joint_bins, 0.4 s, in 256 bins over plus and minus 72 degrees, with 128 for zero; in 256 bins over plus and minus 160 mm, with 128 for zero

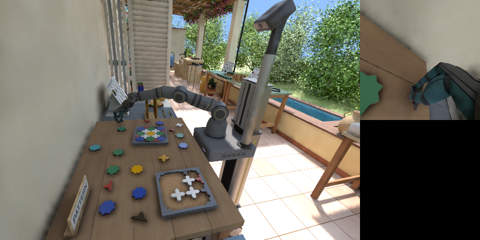R joints 19 64 -11 43 17 32 -10, 686 -251 32, 6 -3 -100, 93 -36 7, 6, tips 12 25 105, 13 51 106, 6 37 58. Torso joints 526. Base. Camera 547 849 561, -24 -87 -43, -97 24 7

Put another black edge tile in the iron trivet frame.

131 102 148 168 130 115 101 0 128 128 128 128 128 128 128 128 127 128 128 128 128
